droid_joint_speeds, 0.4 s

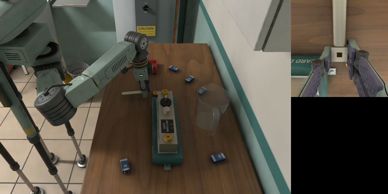R joints 64 104 -71 120 -74 95 -126, 642 -8 49, 11 1 -99, -8 100 0, 25. Torso joints 611. Base. Camera 730 -742 702, -9 73 -68, 99 10 -2

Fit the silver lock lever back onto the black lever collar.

[-0.08, 0.17, 0.16, -0.69, 0.21, 0.38, -0.48, 0.87, 0.000, 0.000, 0.000, 0.000]
